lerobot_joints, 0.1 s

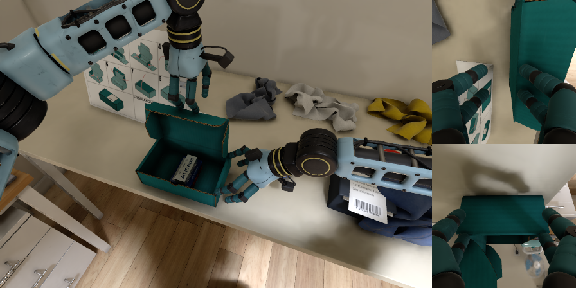R joints 77 55 -95 125 77 -38 -93, 414 -26 844, 20 66 -73, -96 29 0, 95, tips 18 -56 131, 19 56 131, -19 57 131, -19 -57 130. L joints 96 20 -77 77 90 -104 40, 527 70 996, 5 -1 -100, -95 30 -5, 39, tips 19 27 131, 19 -28 131, -19 -28 131, -19 27 131. Torso joints 612. Base. Head 2 50. Camera 128 2 1308, 64 2 -77, 4 -100 0
{"right_j1.pos": 77.3, "right_j2.pos": 55.0, "right_j3.pos": -95.4, "right_j4.pos": 124.5, "right_j5.pos": 77.2, "right_j6.pos": -38.0, "right_j7.pos": -93.2, "right_grip.pos": 85, "right_thumb_x.pos": 18.5, "right_thumb_y.pos": -55.7, "right_thumb_z.pos": 131.4, "right_index_x.pos": 18.6, "right_index_y.pos": 55.6, "right_index_z.pos": 131.2, "right_middle_x.pos": -18.6, "right_middle_y.pos": 56.6, "right_middle_z.pos": 130.8, "right_ring_x.pos": -18.6, "right_ring_y.pos": -56.6, "right_ring_z.pos": 130.4, "left_j1.pos": 95.5, "left_j2.pos": 20.0, "left_j3.pos": -76.7, "left_j4.pos": 76.6, "left_j5.pos": 89.7, "left_j6.pos": -104.0, "left_j7.pos": 39.6, "left_grip.pos": 35, "left_thumb_x.pos": 18.9, "left_thumb_y.pos": 26.7, "left_thumb_z.pos": 130.9, "left_index_x.pos": 18.6, "left_index_y.pos": -28.2, "left_index_z.pos": 130.9, "left_middle_x.pos": -18.6, "left_middle_y.pos": -28.4, "left_middle_z.pos": 131.3, "left_ring_x.pos": -18.6, "left_ring_y.pos": 27.3, "left_ring_z.pos": 130.9, "t1.pos": 611.6, "forward.pos": 0.0, "left.pos": 0.0, "turn_left.pos": 0.0, "pan.pos": 2.0, "tilt.pos": 49.9}

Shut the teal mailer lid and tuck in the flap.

{"right_j1.pos": 77.2, "right_j2.pos": 54.1, "right_j3.pos": -95.8, "right_j4.pos": 123.8, "right_j5.pos": 76.6, "right_j6.pos": -38.7, "right_j7.pos": -92.9, "right_grip.pos": 85, "right_thumb_x.pos": 18.5, "right_thumb_y.pos": -55.9, "right_thumb_z.pos": 131.4, "right_index_x.pos": 18.6, "right_index_y.pos": 55.7, "right_index_z.pos": 131.1, "right_middle_x.pos": -18.6, "right_middle_y.pos": 45.8, "right_middle_z.pos": 133.8, "right_ring_x.pos": -18.6, "right_ring_y.pos": -45.5, "right_ring_z.pos": 133.4, "left_j1.pos": 92.8, "left_j2.pos": 27.4, "left_j3.pos": -75.5, "left_j4.pos": 91.0, "left_j5.pos": 91.1, "left_j6.pos": -104.3, "left_j7.pos": 46.6, "left_grip.pos": 36, "left_thumb_x.pos": 18.8, "left_thumb_y.pos": 28.8, "left_thumb_z.pos": 131.0, "left_index_x.pos": 18.6, "left_index_y.pos": -28.0, "left_index_z.pos": 130.9, "left_middle_x.pos": -18.6, "left_middle_y.pos": -28.3, "left_middle_z.pos": 131.4, "left_ring_x.pos": -18.6, "left_ring_y.pos": 27.8, "left_ring_z.pos": 131.0, "t1.pos": 610.9, "forward.pos": -0.1, "left.pos": 0.1, "turn_left.pos": 0.0, "pan.pos": 2.1, "tilt.pos": 49.9}
